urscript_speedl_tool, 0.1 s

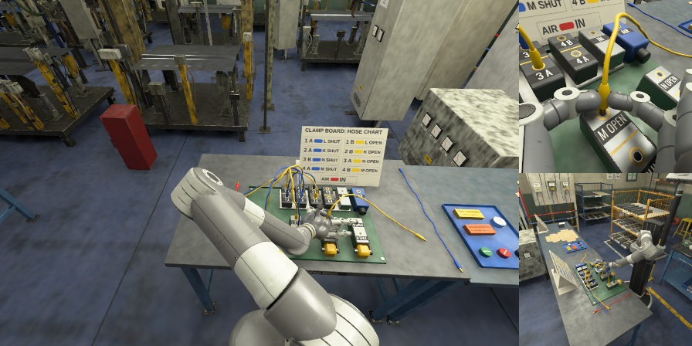R 298 821 560, 65 39 65, 73 -9 -68, 5, tips 0 -17 157, 30 102 174, 0 11 160, -30 103 174. Base. Head -13 45. Camera 904, 0 71 70, 100 0 0

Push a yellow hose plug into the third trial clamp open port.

speedl(in_tool([-0.023, 0.001, -0.040, 0.00, 0.00, 0.00]), a=5)
rq_move(255)
set_thumb([0.000, 0.000, 0.000])
set_index([0.000, 0.000, 0.000])
set_middle([0.000, 0.000, 0.000])
set_ring([0.000, 0.000, 0.000])
set_base([0.000, 0.000, 0.00])
set_head([0.00, 0.00])
